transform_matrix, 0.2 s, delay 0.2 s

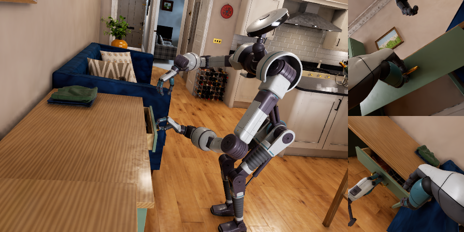R 611 -266 930, -6 1 -100, 96 26 -6, 31, tips 21 32 153, 30 83 154, 6 83 154. L 670 -111 723, 90 -2 -44, -44 0 -90, 0, tips 20 -54 151, 30 -65 152, 6 -63 150. Base. Camera 922 1496 1436, -21 -91 -35, -97 16 15
right matrix: -0.256 0.965 -0.062 0.611 0.966 0.257 0.012 -0.266 0.027 -0.057 -0.998 0.930; gripper: 0.031; thumb: 0.021 0.032 0.153; index: 0.030 0.083 0.154; middle: 0.006 0.083 0.154
left matrix: -0.018 -0.435 0.900 0.670 -1.000 0.005 -0.017 -0.111 0.003 -0.900 -0.435 0.723; gripper: 0.000; thumb: 0.020 -0.054 0.151; index: 0.030 -0.065 0.152; middle: 0.006 -0.063 0.150
base: 0.000 0.000 0.000

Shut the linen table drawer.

right matrix: -0.256 0.965 -0.062 0.612 0.966 0.257 0.012 -0.265 0.027 -0.057 -0.998 0.930; gripper: 0.030; thumb: 0.022 0.032 0.153; index: 0.030 0.084 0.154
left matrix: -0.013 -0.438 0.899 0.681 -1.000 0.002 -0.014 -0.110 0.004 -0.899 -0.438 0.727; thumb: 0.026 -0.084 0.137; index: 0.029 -0.050 0.145; middle: 0.006 -0.061 0.149
